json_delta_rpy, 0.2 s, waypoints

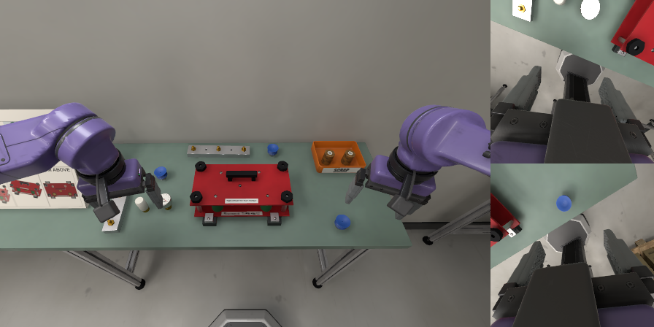R 362 -281 199, 0 0 -100, -36 -93 0, 93. L 358 239 199, 0 0 -100, 22 -98 0, 92. Base. Head 0 52. Camera 126 0 638, 62 0 -78, 0 -100 0

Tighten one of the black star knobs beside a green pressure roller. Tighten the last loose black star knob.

{"done": true}
